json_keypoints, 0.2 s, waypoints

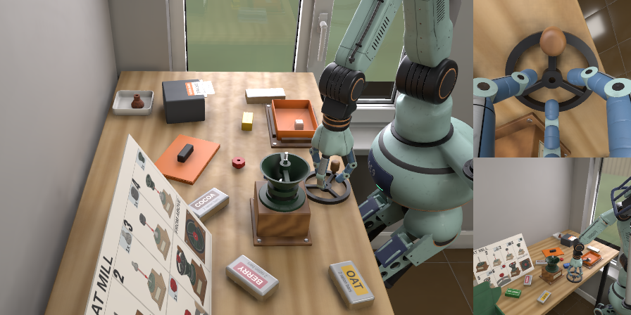R 286 178 33, -1 0 -100, -33 94 0, 40, tips 0 -28 147, 25 14 147, -24 14 147. Base. Camera 725 1061 792, -19 -78 -59, -98 22 3
{"arm": {"points": [286.6, 178.5, 153.4, 295.6, 150.1, 33.4, 276.0, 206.8, 33.5], "thumb": [0.0, -27.8, 146.8], "index": [24.5, 13.9, 146.7], "middle": [-24.4, 13.8, 146.7]}, "base": [0.0, 0.0, 0.000]}

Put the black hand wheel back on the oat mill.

{"arm": {"points": [286.3, 178.3, 136.5, 295.4, 150.2, 16.4, 275.9, 206.6, 16.6], "thumb": [0.0, -28.0, 147.1], "index": [24.6, 13.9, 146.6], "middle": [-23.8, 13.8, 146.6]}, "base": [-0.1, 0.0, 0.000]}
